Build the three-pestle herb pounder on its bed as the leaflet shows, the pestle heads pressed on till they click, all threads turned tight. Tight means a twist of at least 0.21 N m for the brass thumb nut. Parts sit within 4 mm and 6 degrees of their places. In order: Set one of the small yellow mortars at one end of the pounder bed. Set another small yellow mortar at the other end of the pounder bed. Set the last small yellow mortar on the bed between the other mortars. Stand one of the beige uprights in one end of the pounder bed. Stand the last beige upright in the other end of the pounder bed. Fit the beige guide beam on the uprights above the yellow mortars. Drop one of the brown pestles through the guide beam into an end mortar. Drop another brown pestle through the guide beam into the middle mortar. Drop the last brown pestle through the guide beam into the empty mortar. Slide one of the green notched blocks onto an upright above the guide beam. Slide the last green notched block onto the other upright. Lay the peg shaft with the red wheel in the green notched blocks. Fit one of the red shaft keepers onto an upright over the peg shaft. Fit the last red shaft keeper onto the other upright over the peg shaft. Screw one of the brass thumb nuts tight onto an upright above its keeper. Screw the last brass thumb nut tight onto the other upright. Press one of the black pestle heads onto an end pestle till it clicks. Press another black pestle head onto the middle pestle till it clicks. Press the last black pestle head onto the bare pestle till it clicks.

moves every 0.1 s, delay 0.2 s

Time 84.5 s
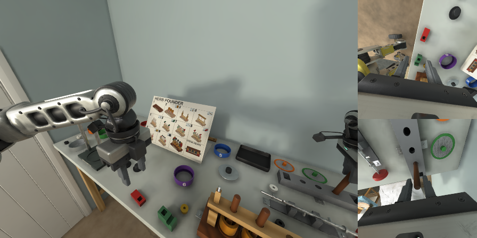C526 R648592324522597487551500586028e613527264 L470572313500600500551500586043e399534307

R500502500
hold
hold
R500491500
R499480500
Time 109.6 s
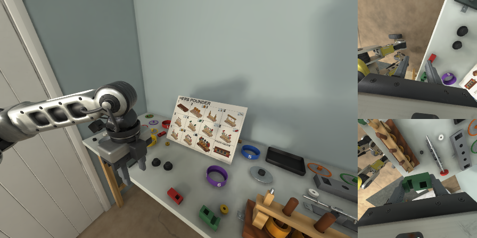C526 R613547285500600500581500559061e626519220 L470572313500600500551500586043e400534307

B500500491
R500499501
hold
hold
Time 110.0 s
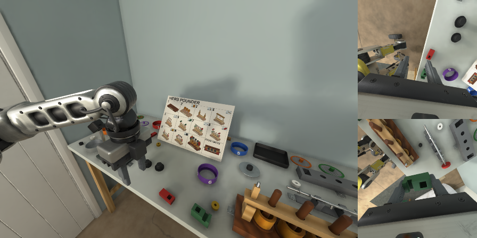C526 R613547286500600500581500559061e626519220 L470572313500600500551500586043e400534307

hold
R493507497500496500500
R485514494500492500500
R480520493500488500500
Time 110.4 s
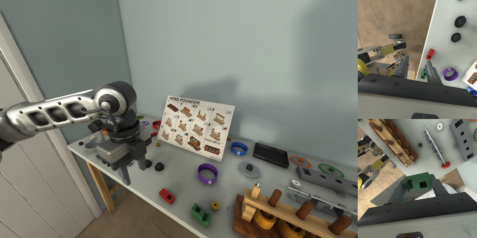C526 R613547286500600500581500559061e626519220 L470572313500600500551500586043e400534307

R479523492500484500500
R480526492500482501500
R483527493500483501500
R487527495500485500500
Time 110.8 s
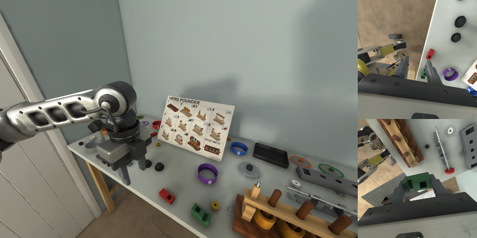C526 R605555283501600500569499572061e627522218 L470572313500600500551500586043e400534307

R491524497500488500500
R496518499500493500500
R499513499500497500500
R500507500
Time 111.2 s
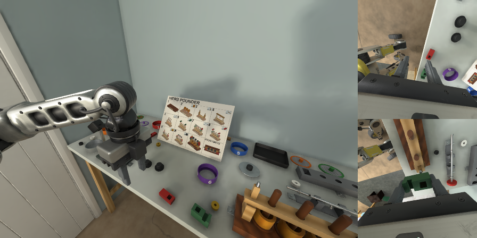C526 R599566281500600500551500586061e628527216 L470572313500600500551500586043e400534307

hold
hold
R500499500
hold
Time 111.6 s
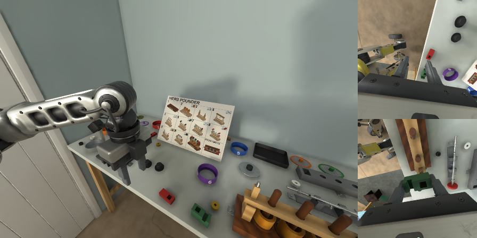C526 R599570281500600500549500587061e628528216 L470572313500600500551500586043e400534307

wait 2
R500508500
R500515500
R500517499
R500514499
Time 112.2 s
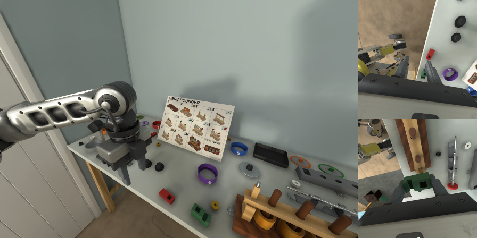C526 R599572281500600500549500587061e628528216 L470572313500600500551500586043e400534307

R500511500
R500511500
R500513500
R500515500
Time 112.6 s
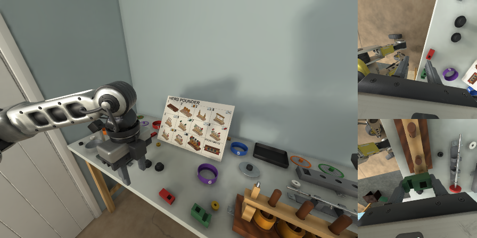C526 R599577281500600500549500587061e628530215 L470572313500600500551500586043e400534307

R500517500
R500517500
R500514500
R500511500
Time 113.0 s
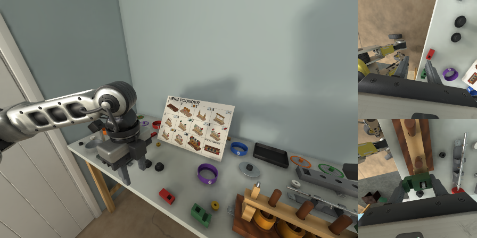C526 R599584280500600500549500587061e628531214 L470572313500600500551500586043e400534307

hold
hold
hold
R500501500500500501510 L494499504
R500500500500500501508 L488498508
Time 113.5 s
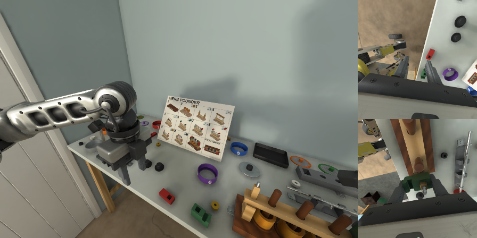C526 R599588281500600500549500587061e628532214 L470572313500600500551500586043e400534307

R500490500 L486498509
R500478500e499492500 L487499508
R500469500 L491501506
R499467500 L495503503
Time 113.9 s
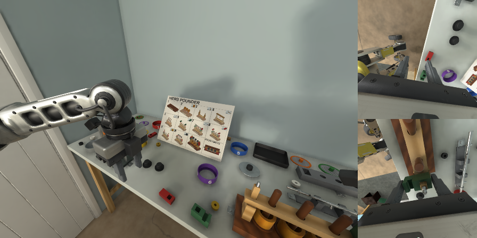C526 R599586280499600500549500587069e628532214 L466571315500600500551500586043e397534304

R495473499 L498502501
R489481499
R476490498
R464496498499501500469
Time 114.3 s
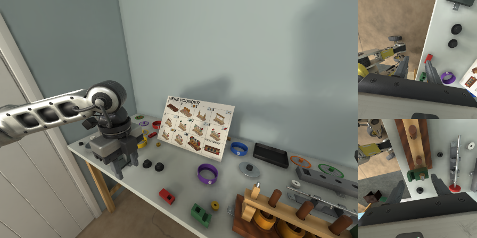C526 R598574280499600501549500587069e628529215 L463572317500600500551500586043e395535302

R454502499499502500500
R448506501500502500500e492474533
R446509504500502500500e488471540
R447511506500503500500e484473546
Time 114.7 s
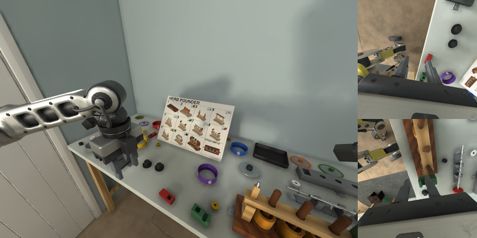C526 R584571280500600500551500586038e627523222 L463572317500600500551500586043e395535302

R448514509500503501500e478477551
R449516512e473480553
R450517516501502501500
R451519519501503501500
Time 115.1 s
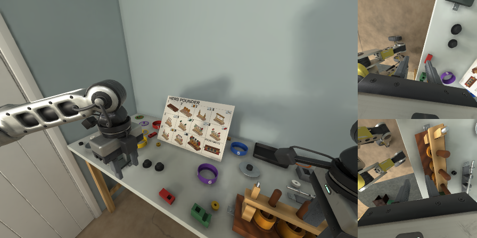C526 R561576282501600499554500584038e620511242 L463572317500600500551500586043e395535302

R453521522500503501500
R455522524500503501500
R458524527e458507541
R462527529501502501500
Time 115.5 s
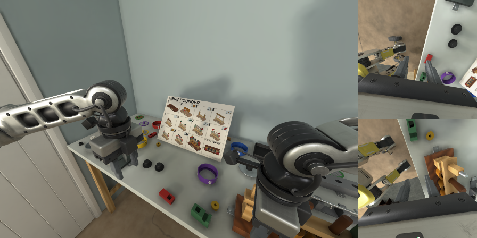C526 R540584290500600499557500582038e604507265 L463572317500600500551500586043e395535302

R467529530501503501500
R472529530
R481528525501501500500
R488525518501501500500
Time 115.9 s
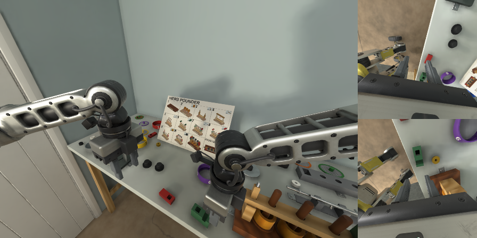C526 R524595301500600499560501580038e587512281 L463572317500600500551500586043e395535302

R494519511
R498512506
R500506502
hold
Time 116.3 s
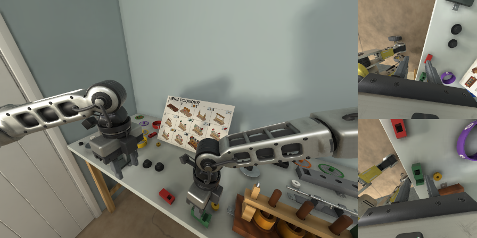C526 R517605309500600499561501579038e579520288 L463572317500600500551500586043e395535302

hold
hold
hold
R500508501
R500515500500501500500
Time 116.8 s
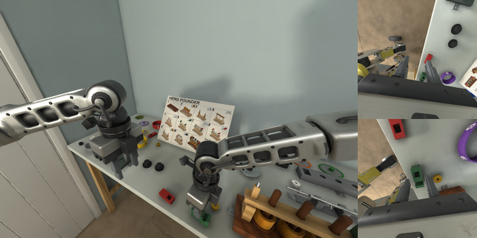C526 R517607309500600500561500579038e579521288 L463572317500600500551500586043e395535302

R500519500
R501519500
R500515500
R500509500
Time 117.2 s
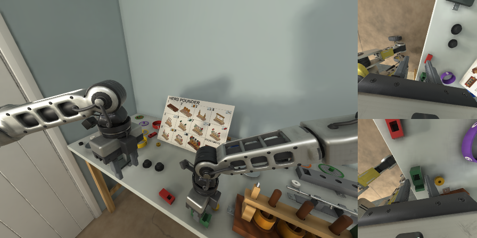C526 R517612309500600500562500579038e578524289 L463572317500600500551500586043e395535302

R500505500
R500504500500500500462
hold
R500501500
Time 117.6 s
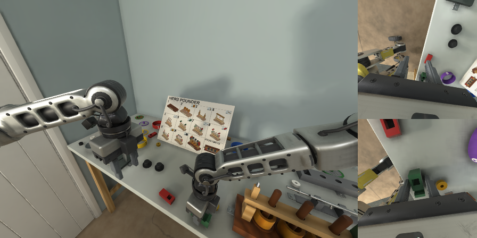C526 R518617309500600500562500579038e578526290 L463572317500600500551500586043e395535302

R500501500
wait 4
R500489500500502500500e500490498
R502476500500506500500
R507463500500516500500
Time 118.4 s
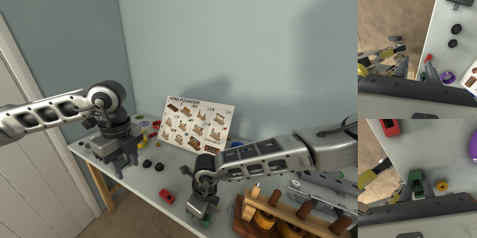C526 R518618309500600500562500579026e577527290 L463572317500600500551500586043e395535302

R513455499500525500500
R518453499500531500500
R523456498500535500500
R526459498499536500500
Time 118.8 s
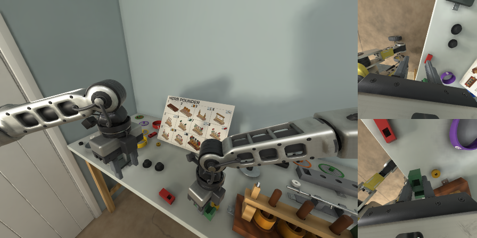C526 R520603309499600500577500563026e582517286 L463572317500600500551500586043e395535302

R528462498499536500500e520474475
R530464498499536499500
R532465498500535499500
R535468498500533500500
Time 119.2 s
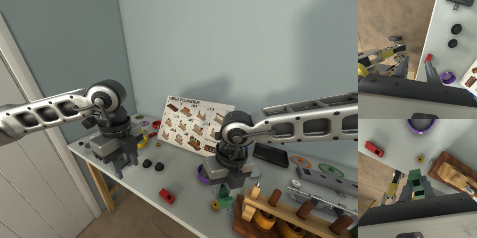C526 R531585308499600500599501515026e591506276 L463572317500600500551500586043e395535302

R536471498500530500500
R532479498499523500500
R525489498499516500500
R516499499500509499500
